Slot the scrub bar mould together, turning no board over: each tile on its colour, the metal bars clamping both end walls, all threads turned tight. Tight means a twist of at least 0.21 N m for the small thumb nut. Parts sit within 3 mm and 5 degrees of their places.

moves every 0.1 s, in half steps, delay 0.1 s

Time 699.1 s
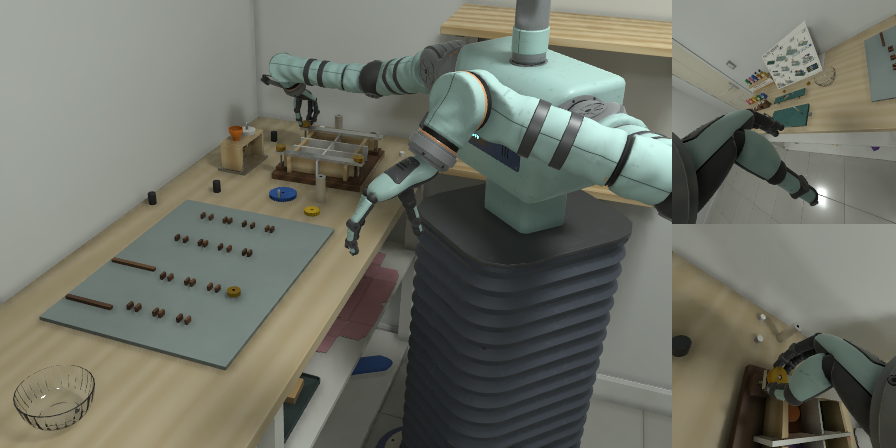C528 R482683747498600496572505569020t513523604i520554605m506556605e530634693 L520615457500600500591500542081t513510603i518411604m503410605e610590446

R504496498502466501500t500501500i499500500m499500500
R504496498502450504500t500499500i500501500m500501500
R504496498500440503500t499499499m500502499
R503496500500436503500t499498500i500501500m500503500
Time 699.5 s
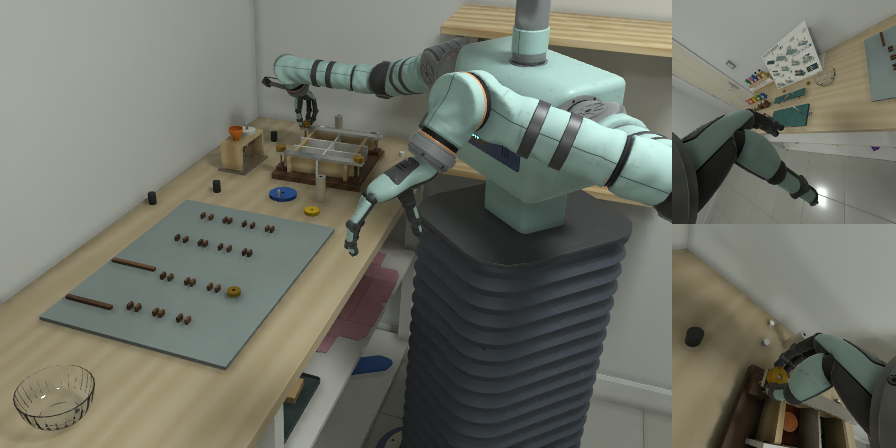C528 R482683747498600496548504587023t514521604i520557605m505557606e542635698 L520615457500600500591500542081t513510603i518411604m503410605e610590446

R503498500502436504500t499497500i500503500m500503500
R503496500501436506500t499497500
R503496500500440503500
R503496500500462503500
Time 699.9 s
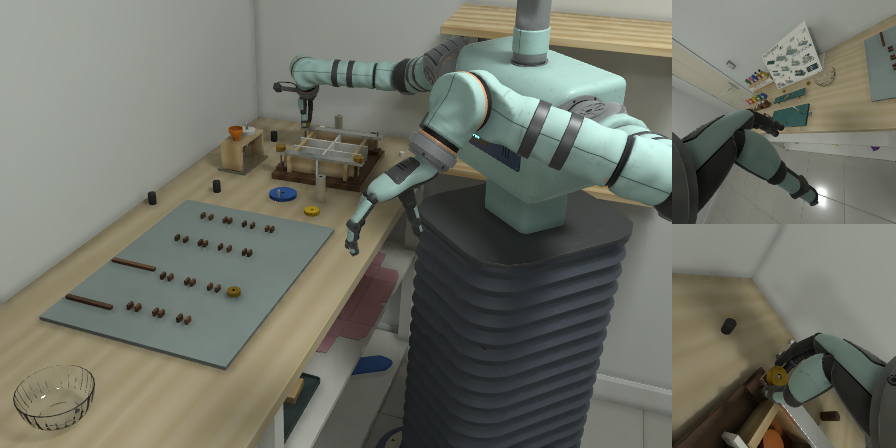C528 R482683747498600496501504600029t513518604i520559605m505560606e555633701 L520615457500600500591500542081t513510603i518411604m503410605e610590446

hold
hold
Ri500501500
Rt500503500i500497500m500497500
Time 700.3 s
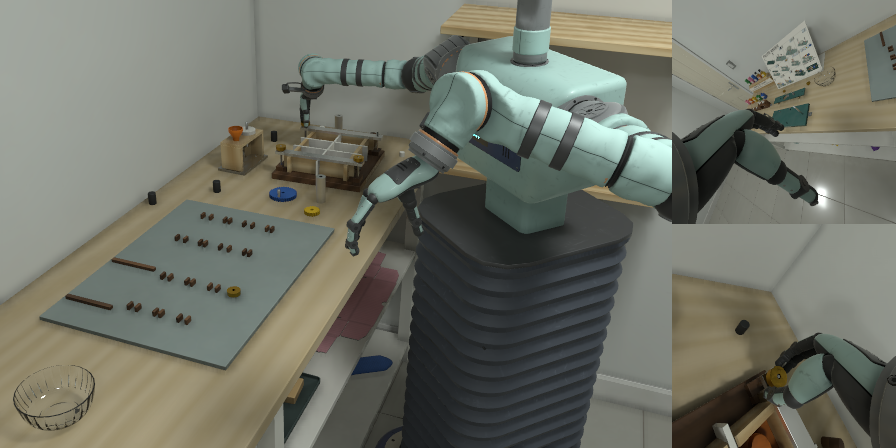C528 R482683747497600496490504599030t513517604i520560605m505561606e557633702 L520615457500600500591500542081t513510603i518411604m503410605e610590446

R503496500500502500500t500505500i500495500m500494500
R503496500500506500500i500495500
R503496500500520500500t500504500i500496500m500496500
R503496500498534499500t500504499i500497499m500496498e471498497
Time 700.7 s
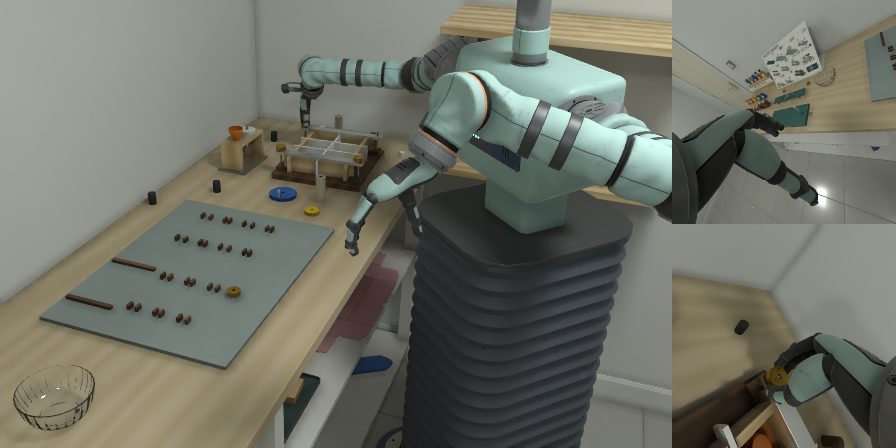C528 R482683747497600496494504600023t513521604i520556606m505557606e555633701 L520615457500600500591500542081t513510603i518411604m503410605e610590446

R501496498500546497500t502517495i499491497m500491496
R501496498500552497500t503528489i498486495m499486493
R501496498500554497500
R503496497498558496500m499486494
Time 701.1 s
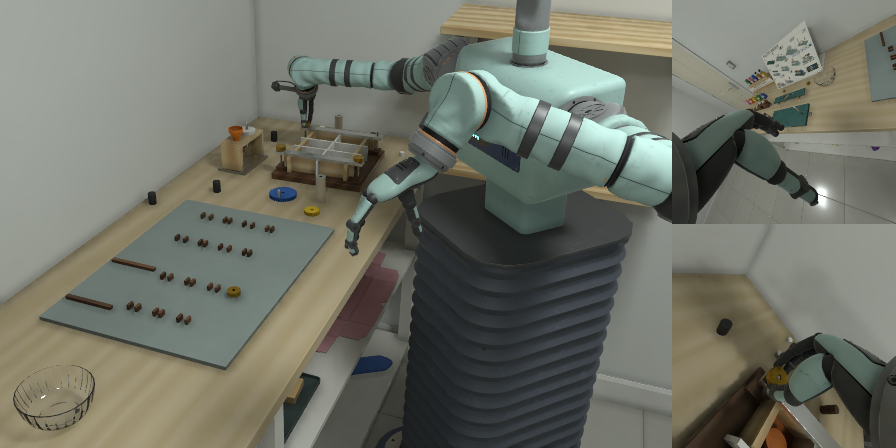C528 R482683747497600496530505595019t512523604i521554605m505555605e545634699 L520615457500600500591500542081t513510603i518411604m503410605e610590446

R503494500497566497500t504525491
R503494500498568499500t503520493i497489497m501489496
R504496498500544497500
Rt503518494i498491497m501491497
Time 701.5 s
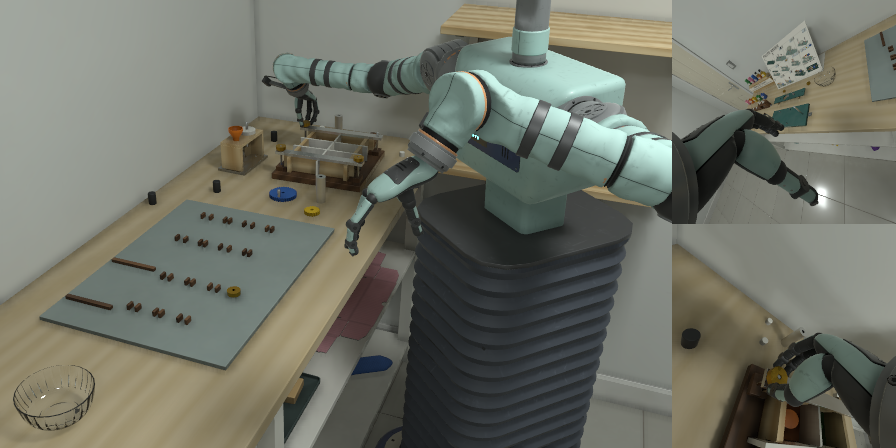C528 R482683747497600495570505571019t512523604i521554605m505555605e530634693 L520615457500600500591500542081t513510603i518411604m503410605e610590446

Rt503514496i498492498m500492497
Rt502509498i499495499m500494498
R501496498500498500500t501507499i499496499m500496499
R501496498502484501500t500503500i500498500m500499500
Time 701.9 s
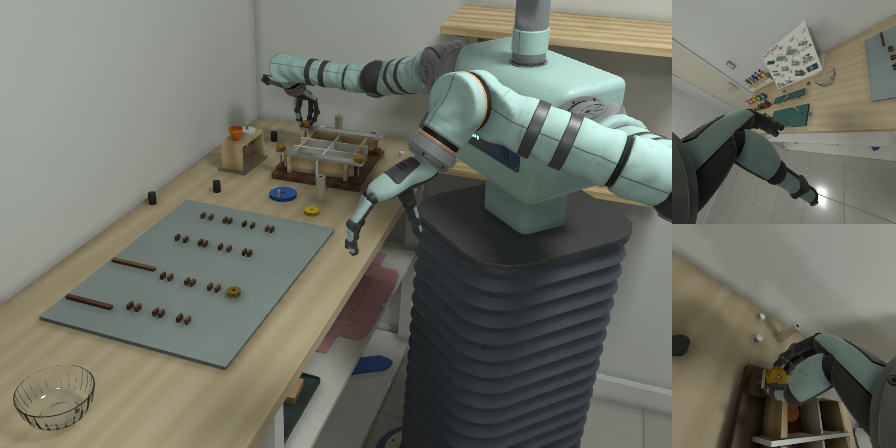C528 R482683747498600496572505569020t513522604i521555605m505555605e530633693 L520615457500600500591500542081t513510603i518411604m503410605e610590446

R501496498500466503500t499500500i500500499m500501500
R503496500500450503500t499499500i500501500
R503496500502440504500t499499499i500502499m500502499
R503498500502436504500t499498499i500503500
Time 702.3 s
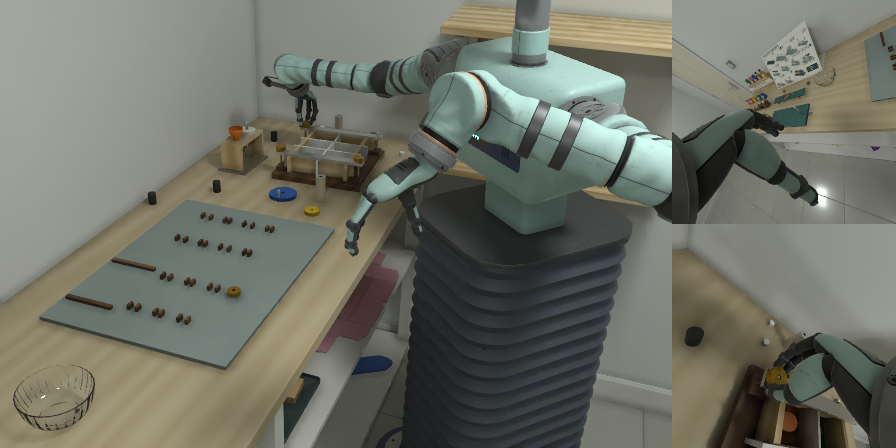C528 R482683747498600496548505587023t513520605i521556605m505557606e542634698 L520615457500600500591500542081t513510603i518411604m503410605e610590446

R503496500500436503500t499497499i500504500m500504500
R503496500500436503500
R503496500502440504500t500498500
R503496500500462503500t500500501
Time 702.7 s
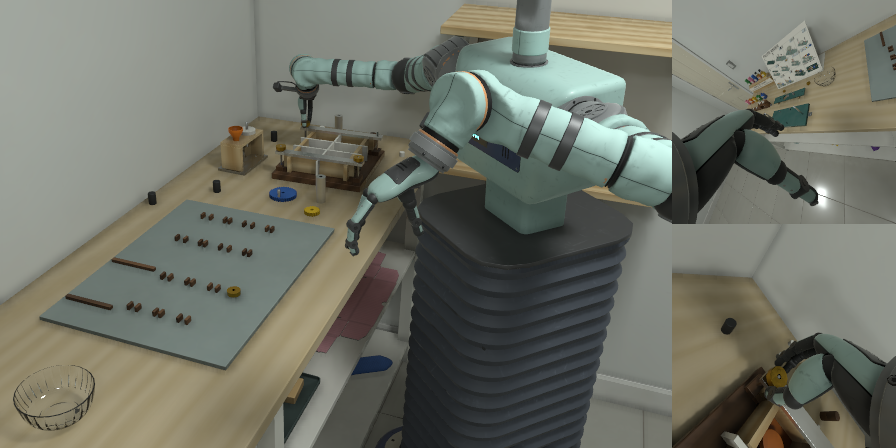C528 R482683747498600496501504600030t512518604i521560605m505560605e555633702 L520615457500600500591500542081t513510603i518411604m503410605e610590446

Ri499501500
hold
hold
R501496498500502500500t500503500i500497500m500497500
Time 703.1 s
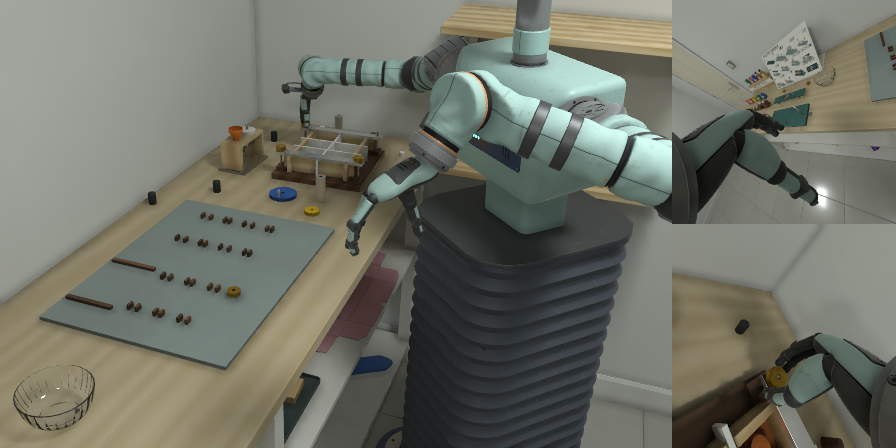C528 R482683747498600496490504599030t512518605i520561605m505561605e557633702 L520615457500600500591500542081t513510603i518411604m503410605e610590446

R504496498500506500500t500506500i500495500m500495500
R504496498500520500500m500495500
R503496500500534500500t500505500i500495500m500495500
R501496498498546499500t501511497i499495499m500494498
